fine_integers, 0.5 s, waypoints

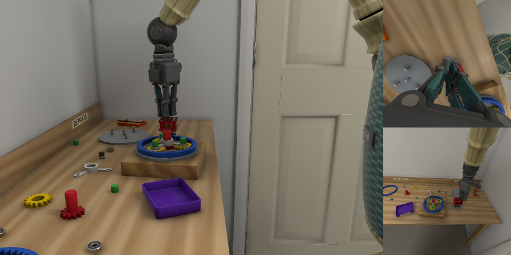R 683 -302 93, -3 -4 -100, -83 56 0, 6. Camera 392 642 295, 21 -94 -25, -98 -22 0
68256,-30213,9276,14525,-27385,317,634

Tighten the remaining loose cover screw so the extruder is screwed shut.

67655,-29322,9278,4274,-30609,156,37
